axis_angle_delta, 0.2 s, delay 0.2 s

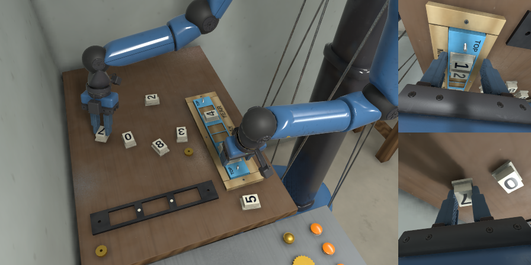R 644 -160 41, 19 21 -96, -82 57 -4, 27. L 328 109 56, -1 -34 -94, 100 -9 3, 60. Base. Camera 640 577 782, -26 -61 -75, -92 40 0

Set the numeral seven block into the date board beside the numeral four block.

right position: -7.5 2.6 2.5; rotation: -0.21 -0.31 -0.93 15.6; gripper: 1.8
left position: 1.2 9.2 1.7; rotation: 0.65 -0.32 -0.69 7.6
base: 0.0 0.0 0.0
